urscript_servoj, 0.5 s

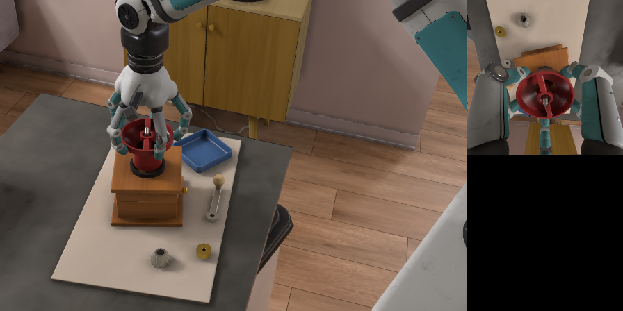R joints -4 44 82 0 54 28, 683 51 179, 0 0 -100, 91 -41 0, 89, tips 0 -54 146, 51 -16 146, 31 43 146, -31 42 146, -50 -16 146. Torso joints 863. Camera 68 660 868, 43 -63 -65, -78 -62 7
servoj([-0.0784, 0.7604, 1.4384, 0.0060, 0.9381, 0.4919])
rq_move(111)
set_thumb([0.000, -0.054, 0.146])
set_index([0.051, -0.016, 0.146])
set_middle([0.031, 0.043, 0.146])
set_ring([-0.031, 0.042, 0.146])
set_little([-0.050, -0.016, 0.146])
set_torso([0.863])

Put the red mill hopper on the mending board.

servoj([-0.0786, 0.7406, 1.4355, 0.0057, 0.9618, 0.4927])
rq_move(135)
set_thumb([0.000, -0.037, 0.143])
set_index([0.028, -0.009, 0.141])
set_middle([0.017, 0.023, 0.141])
set_ring([-0.018, 0.023, 0.141])
set_little([-0.028, -0.009, 0.141])
